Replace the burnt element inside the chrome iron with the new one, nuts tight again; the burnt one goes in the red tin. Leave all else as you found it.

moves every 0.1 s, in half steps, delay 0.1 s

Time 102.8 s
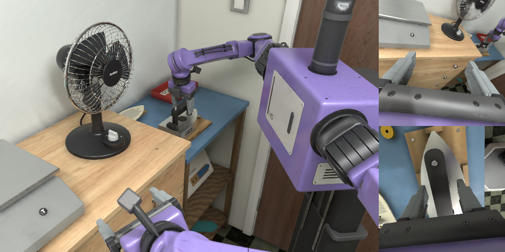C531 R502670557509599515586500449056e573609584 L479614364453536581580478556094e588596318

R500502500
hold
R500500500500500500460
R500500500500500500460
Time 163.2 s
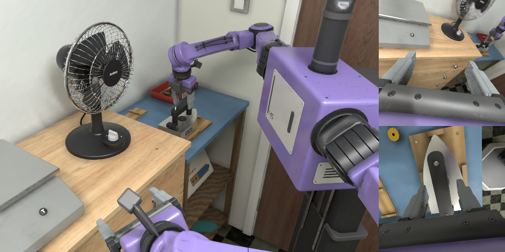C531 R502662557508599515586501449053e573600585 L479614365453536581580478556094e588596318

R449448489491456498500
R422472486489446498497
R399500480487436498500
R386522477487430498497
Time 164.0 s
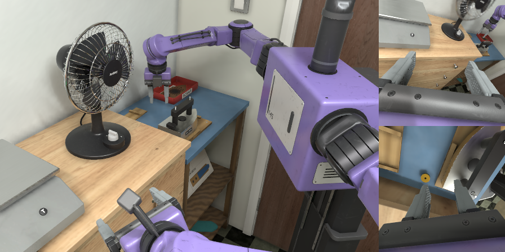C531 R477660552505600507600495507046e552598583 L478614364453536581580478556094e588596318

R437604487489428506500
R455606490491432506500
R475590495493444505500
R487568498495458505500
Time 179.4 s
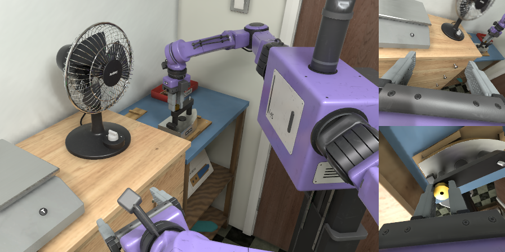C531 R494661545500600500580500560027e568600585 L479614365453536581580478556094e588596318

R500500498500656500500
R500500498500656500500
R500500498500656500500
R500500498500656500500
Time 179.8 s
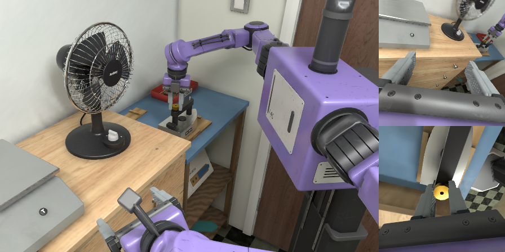C531 R495661545500600500598500481027e568599585 L479614365453536581580478556094e588596318

R500500498500658500500
R500500498500658500500
R500500498500658500500
R500500498500656500500
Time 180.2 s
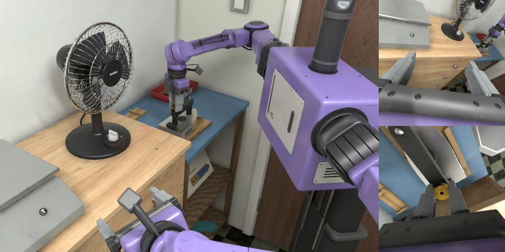C531 R495661545500600500551500414027e567599585 L479614365453536581580478556094e588596318

R500500500500656500500
R500500500500656500500
R500500500500656500500
R498500500500658500500
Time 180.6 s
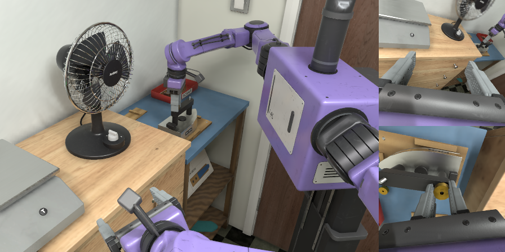C531 R495661545500600500471500404027e568598585 L479614365453536581580478556094e588596318

R498500500500658500500
R498500500500658500500e498490500 Le500502500
R500500500500636500500
R500500500500600500500
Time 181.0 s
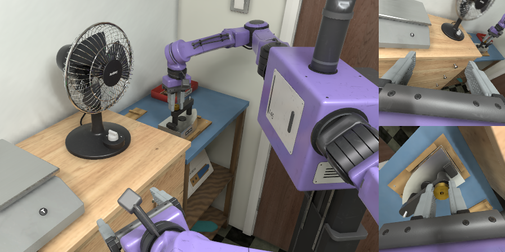C531 R495661545500600500410500457027e567598585 L479614364453536581580478556094e588596318

R500500500500560500500
hold
hold
R500500500500504500500
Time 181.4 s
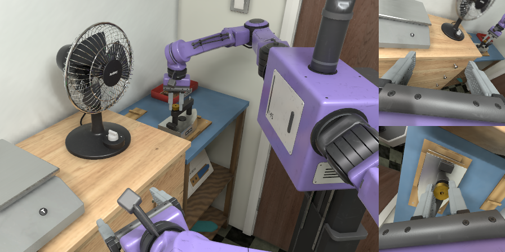C531 R495661545500600500400500500027e567597585 L479614364453536581580478556094e588596318

hold
hold
hold
R500500500500500500515
hold
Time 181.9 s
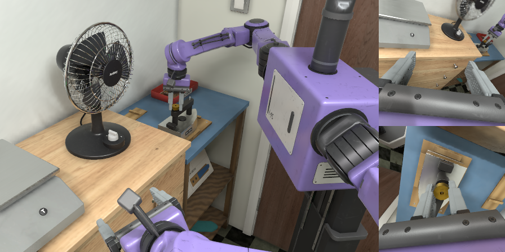C531 R494661545500600500400500502027e567597585 L479614364453536581580478556094e588596318

hold
hold
R500500500500476500500
R500500500500432500500
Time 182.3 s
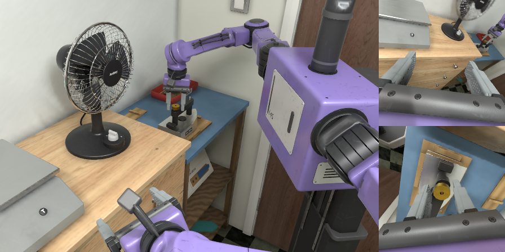C531 R494661545500600500400500501042e567597585 L479614364453536581580478556094e588596318

R500500500500388500500
R500500500500360500500
R500498500500350500500
R500500500500346500500
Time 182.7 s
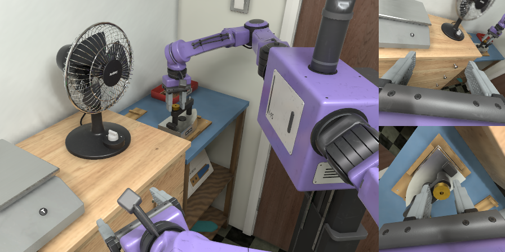C531 R494661545500600500414500448042e567597585 L479614364453536581580478556094e588596318

R500500500500344500500
R500500500500342500500
R500500502500342500500
R500500502500344500500
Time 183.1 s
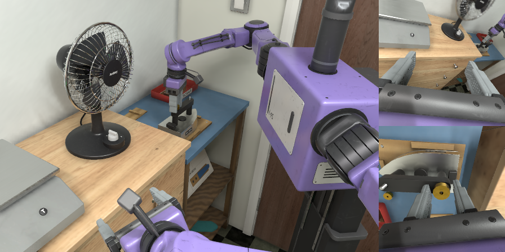C531 R494661545500600500480500402042e567598585 L479614364453536581580478556094e588596318

R500500500500344500500
R500500500500344500500
R500500500500344500500
R500500500500344500500
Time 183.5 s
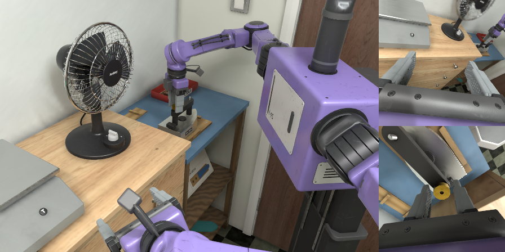C531 R494661545500600500559500420042e567599585 L479614364453536581580478556094e588596318

R500500500500344502500
R500500500500342500500e500498502
R500498500500342500500
R500498500500344500500
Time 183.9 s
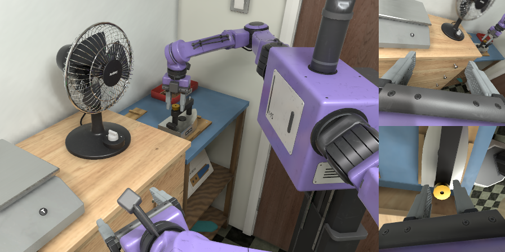C531 R494661545500600500599500490042e568600585 L479614364453536581580478556094e588596318

R500500500500344502500
R500500500500344502500
R500500500500344500500
R500500500500344500500
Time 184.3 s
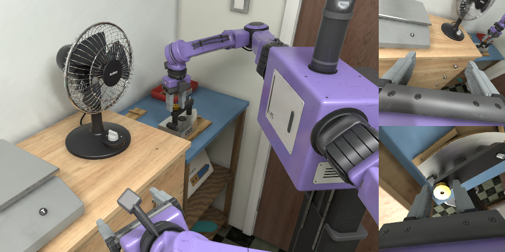C531 R494661545500600500574500567042e568600585 L479614364453536581580478556094e588596318

R500500500500344500500
R500500500500342500500
R500500500500342500500
R502500500500342500500
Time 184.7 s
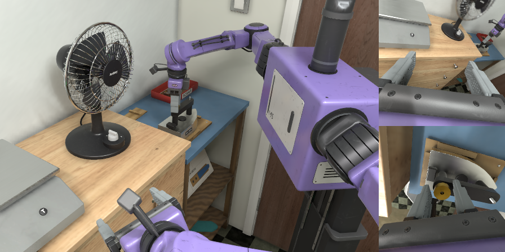C531 R494661545500600500500500600042e568600585 L479614364453536581580478556094e588596318

R500500500500364500500
R500500500500400500500
R500500500500440500500
hold
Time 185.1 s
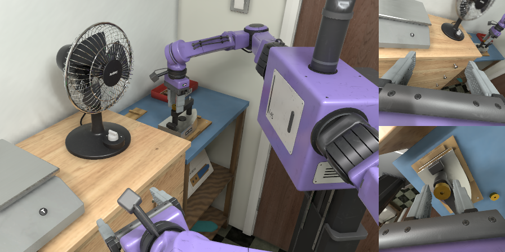C531 R494661545500600500437500577042e568601585 L479614364453536581580478556094e588596318

hold
hold
R500500500500500500460
R500500500500500500460
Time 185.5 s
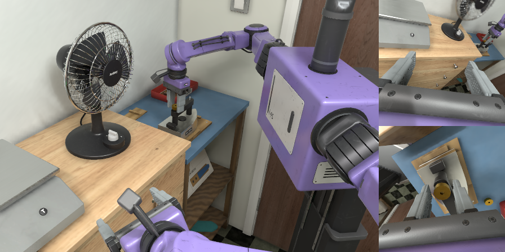C531 R494661545500600500430500572041e568601585 L479614364453536581580478556094e588596318

R500500500500500500473
hold
R500500500500524500500
R500500500500570500500
R500500500500612500500
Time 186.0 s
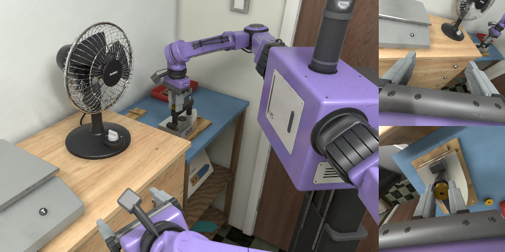C531 R494661545500600500432500573027e568601585 L479614364453536581580478556094e588596318

R500500500500640500500
R500500500500650500500
R500500500500654500500e500490500 Le500502500
R500500500500656500500
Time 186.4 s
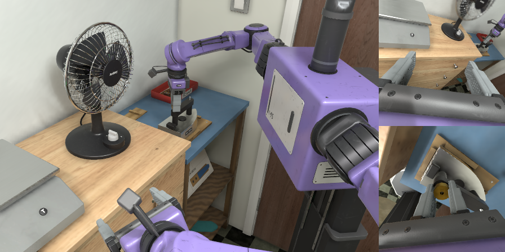C531 R494661545500600500489500599027e568601585 L479614365453536581580478556094e588596318

R502500500500656500500
R500500500500656500500
R500500500500656500500
R500500500500658500500
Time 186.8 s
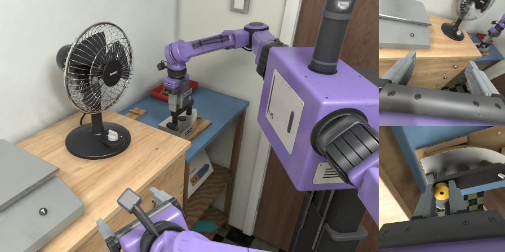C531 R494661545500600500566500575027e568600585 L478614365454536581580478556094e588596318

R500500498500658500500
R500500498500658500500
R500500498500656500500
R500500498500656500500
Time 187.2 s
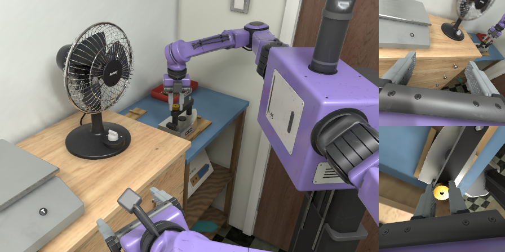C531 R495661545500600500600500501027e568599585 L479614365453536581580478556094e588596318

R500500498500656500500
R500500498500656500500
R500500498500658500500
R500500498500658500500
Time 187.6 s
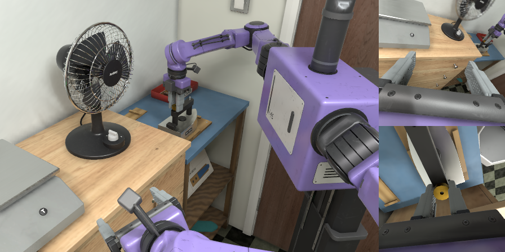C531 R495662545500600500568500427027e568599585 L479614365453536581580478556094e588596318

R500500500500658500500
R500500500500656500500
R500500500500656500500
R500500500500656500500e498490500 Le500502500
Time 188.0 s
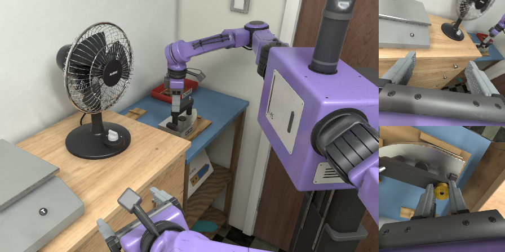C531 R495662545500600500491500400027e568599585 L479614365453536581580478556094e588596318

R500500500500656500500
R500500500500658500500
R498500500500658500500
R500500500500636500500
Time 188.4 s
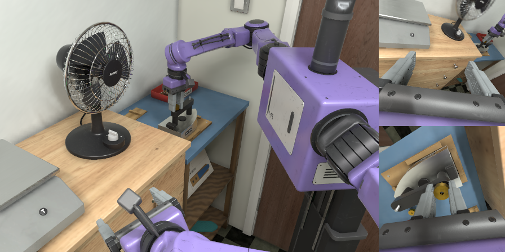C531 R495662545500600500421500439027e568597585 L479614364453536581580478556094e588596318

R500500500500600500500
R500500500500560500500
hold
hold
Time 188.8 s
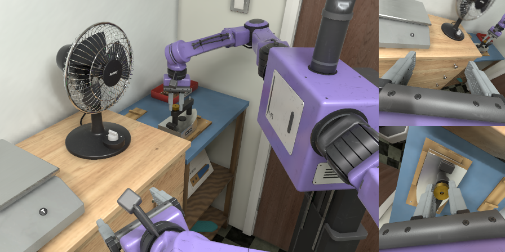C531 R495662545500600500400500496027e567597585 L479614364453536581580478556094e588596318

hold
R500500500500502500500
hold
hold
hold
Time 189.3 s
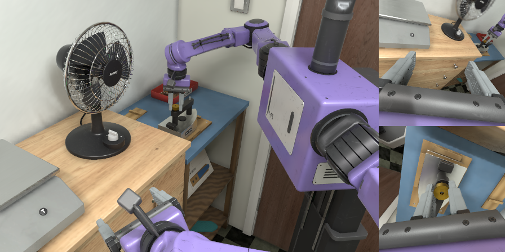C531 R495662545500600500400500502027e567597585 L479614364453536581580478556094e588596318

R500500500500500500515
hold
hold
hold
R500500500500476500500
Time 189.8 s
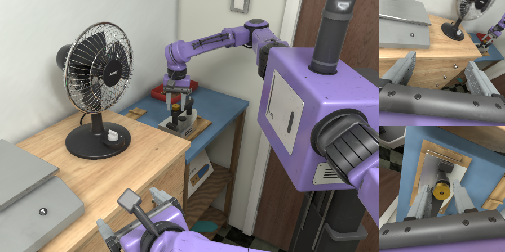C531 R495662545500600500400500502042e567597585 L479614364453536581580478556094e588596318

R500500500500430500500
R500500500500388500500
R500498500500360500500
R500498500500350500500
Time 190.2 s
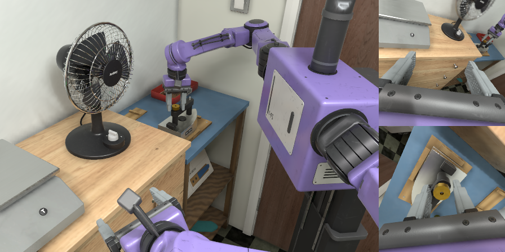C531 R494662545500600500406500466042e567597585 L479614364453536581580478556094e588596318

R500500500500346500500
R500500500500344500500
R500500502500344500500
R500500502500344500500
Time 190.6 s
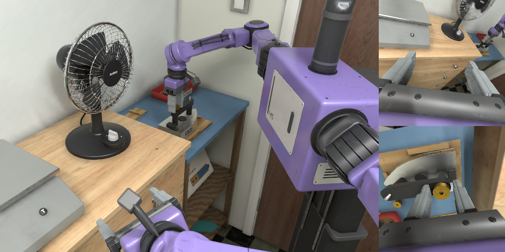C531 R494662545500600500460500408042e568598585 L479614364453536581580478556094e588596318

R500500502500344500500
R500500500500344500500
R500500500500342500500e496498501
R500500500502342500500
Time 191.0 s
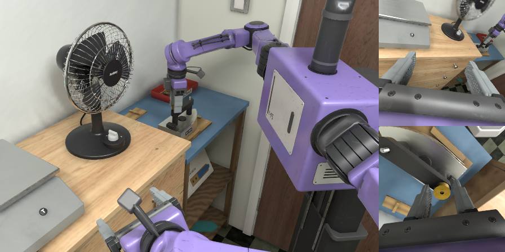C531 R494662545500600500541500409042e568599585 L479614364453536581580478556094e588596318

R500500500502342500500
R500500500500344500500
R500500500500344500500
R500500500500344500500
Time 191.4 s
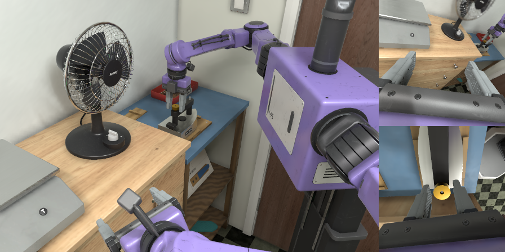C531 R494662545500600500595500470042e567599585 L479614364453536581580478556094e588596318

R500500500500344500500
R500500500500344500500
R500498500500344500500
R500500500500344500500
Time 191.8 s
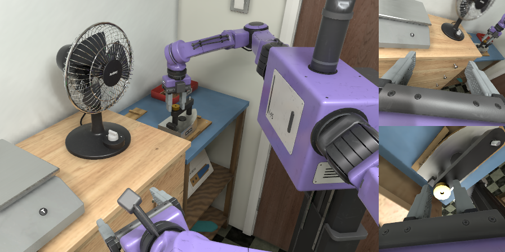C531 R494662545500600500587500550042e567600585 L479614364453536581580478556094e588596318

R500500500500344500500
R502500500500342500500
R500500500498342500500
R500500500498342500500
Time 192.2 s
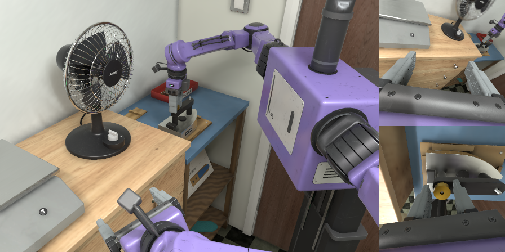C531 R494662545500600500521500598042e568600585 L479614364453536581580478556094e588596318

R500500500498344500500
R500500500500364500500e500498502
R500500500500400500500
R500498500500440500500
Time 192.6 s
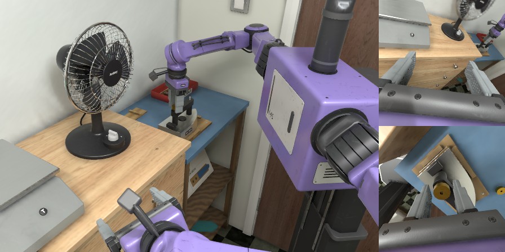C531 R494662545500600500445500584042e568601585 L479614365453536581580478556094e588596318

hold
hold
R500500500500496500500
R500500500500498500460
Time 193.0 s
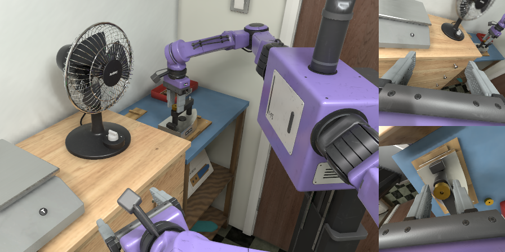C531 R494661545500600500431500572042e568601585 L479614364453536581580478556094e588596318

R500500500500500500460
R500500500500500500463
hold
R500500500500526500500
R500500500500570500500
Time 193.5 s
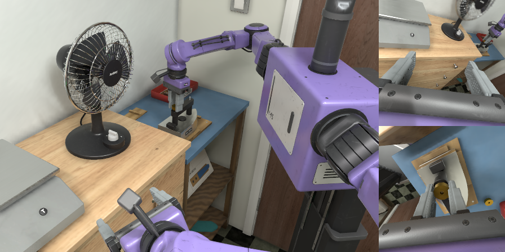C531 R494661545500600500430500572027e568601585 L479614364453536581580478556094e588596318

R500500500500612500500
R500502500500638500500
R500502500500650500500
R500502500500654500500
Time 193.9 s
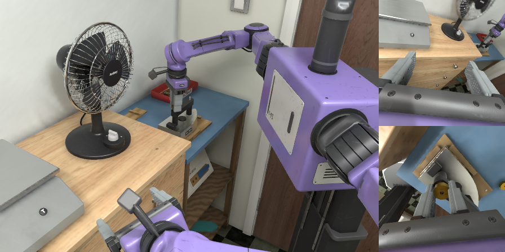C531 R494661545500600500469500595027e568601585 L479614364453536581580478556094e588596318

R500502500500656500500
R500502500500656500500
R502502500500658500500
R500502500500658500500
